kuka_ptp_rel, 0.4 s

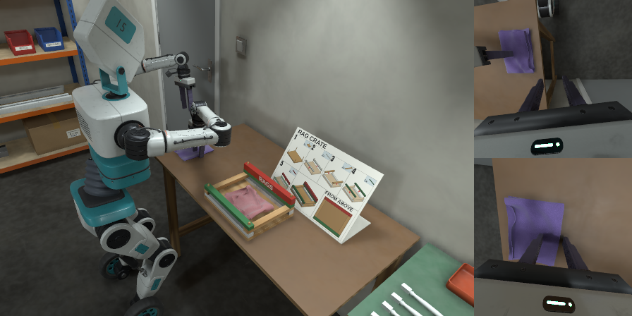R joints 85 13 -93 91 -94 81 -101, 434 23 23, 0 9 -100, -1 -100 -9, 52. L joints 91 48 -76 88 96 -100 -132, 506 250 162, 0 -14 -99, -10 99 -14, 50. Torso joints 303. Base. Camera -269 -1211 941, 51 66 -56, 81 -59 4

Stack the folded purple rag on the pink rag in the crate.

R: PTP_REL {A1 -0.70, A2 -0.67, A3 -0.46, A4 -1.01, A5 -0.44, A6 -0.47, A7 -0.25}
R: GRIP(31.1)
L: PTP_REL {A1 -0.02, A2 -0.02, A3 0.00, A4 -0.09, A5 0.00, A6 0.01, A7 -0.07}
